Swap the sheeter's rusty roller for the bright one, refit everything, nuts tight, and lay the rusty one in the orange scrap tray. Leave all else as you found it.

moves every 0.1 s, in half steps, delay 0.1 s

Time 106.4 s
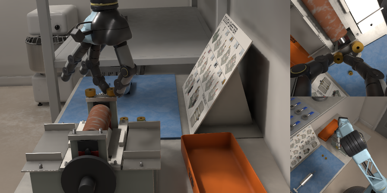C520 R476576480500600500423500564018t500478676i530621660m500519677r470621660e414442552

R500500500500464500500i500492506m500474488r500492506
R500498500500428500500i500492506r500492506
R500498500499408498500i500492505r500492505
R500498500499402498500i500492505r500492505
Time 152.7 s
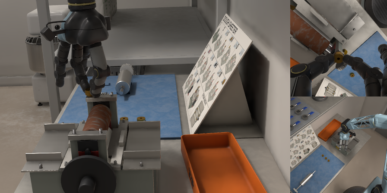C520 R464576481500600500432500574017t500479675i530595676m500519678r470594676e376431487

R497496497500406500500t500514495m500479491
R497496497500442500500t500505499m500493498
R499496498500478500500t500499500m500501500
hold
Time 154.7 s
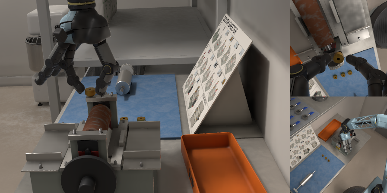C520 R464576481500600500416500554032t500471676i530620661m500527678r470624657e374433483

R500500500500602500500i500503497
R498500501500600500500
R500500500500600500500i500503497
R500500500501602502500i500503497
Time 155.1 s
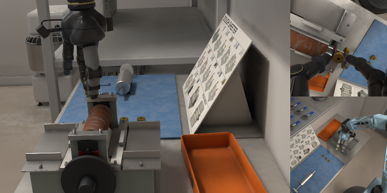C520 R464576481500600500475500597032t500471676i530618663m500527678r470624657e378429492

R501498502501602502500i500503497
R500498500500600500500i500503497
R498500501500600500500i500504496
R498500501500600500500
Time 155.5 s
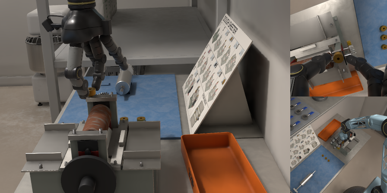C520 R464576481500600500548500588032t500471676i530616665m500527678r470624657e382427501

R500500500500600500500i500506495
R500500500500602500500
R500500500501602502500
R501500502501600502500i500505496
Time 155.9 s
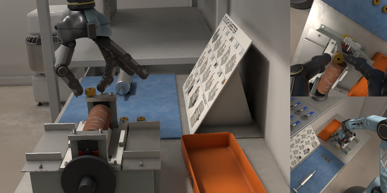C520 R464576481500600500595500531032t500471676i530618663m500527678r470624657e385426509

R501500502500600500500i500505496
R498500501500600500500i500505496
R498500501500600500500i500505496
R500500500500600500500
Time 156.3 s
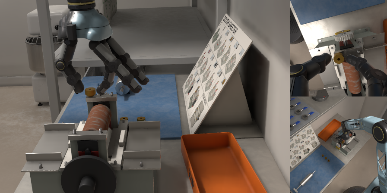C520 R464576481500600500591500459032t500471676i530622659m500527678r470624657e389426516

R500500500501602502500
R500500500501602502500
R500502500500600500500i500502498
R501502502500600500500
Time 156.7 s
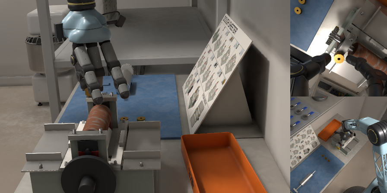C520 R464576481500600500538500408032t500471676i530623659m500527678r470624657e393426524

R500500500500600500500
R500500500501600502500
R498500501501600502500i500503497
R501500502500602500500
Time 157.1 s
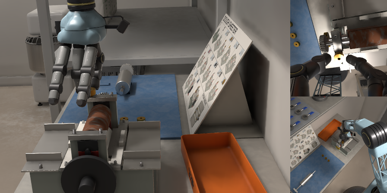C520 R464576481500600501466501406032t500471676i530623659m500527678r470624657e397427532

R500500500498602501500
R500500500501600502500
R500500500501600502500
R500502500500600500500
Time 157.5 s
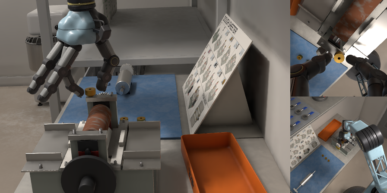C520 R464576481500600501411500455032t500471676i530622659m500527678r470624657e401430540

R500502500498600501500
R500500500498582501500t500503500i500502498m500497500
R500500500500544500500t500504500m500495500
Rt500504500m500495500
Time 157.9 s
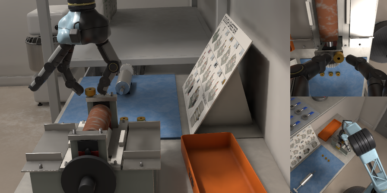C520 R464576481500600500402500517030t500472676i530622659m500526678r470624657e405433549

Rt500504500m500495500
Rt500504500m500495500
Rt500504500m500495500
Rt500499500m500499500
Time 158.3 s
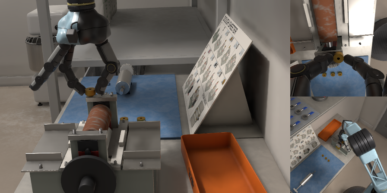C520 R464576481500600500402500519020t500476676i530621660m500520679r470624657e406433549

Rt500506498i500502498m500490496r500498502
Rt500513495i500498501m500479491r500494505
Rt500519492i500494505m500471486r500493506
R500500500500482500500i500493506m500473487r500492506
R500498500500442500500t500518493i500494504m500472487r500492506
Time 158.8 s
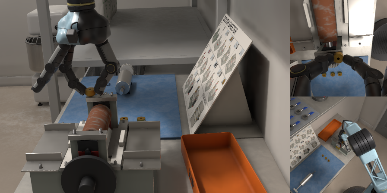C520 R464576481500600500402500517017t500478675i530615665m500518677r470619662e406433549

R500498500500410500500i500495504r500492506
R502498499500398500500i500495503r500492505
R502498499499398498500i500494504r500492505
R502498499499400498500r500492505
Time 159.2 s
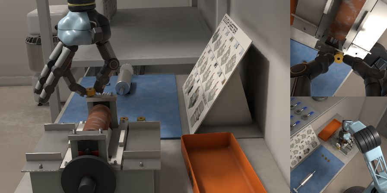C520 R463576481499600500411499455016t500479675i530609669m500519677r470609669e403431543

R500498500499400498500i500495503r500492505
R503498500500398500500r500492504
R503496500502398499500
R503496500502398499500i500498501
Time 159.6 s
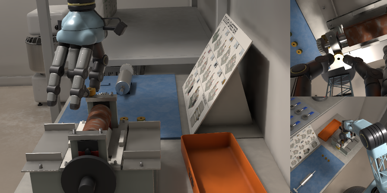C520 R463576480499600500465499406016t500479675i530603673m500519678r470600674e398428535

R501498502500398497500i500498501r500496501
R501496502499400498500
R503496503500400500500
R503498503500400500500i500498501r500499501
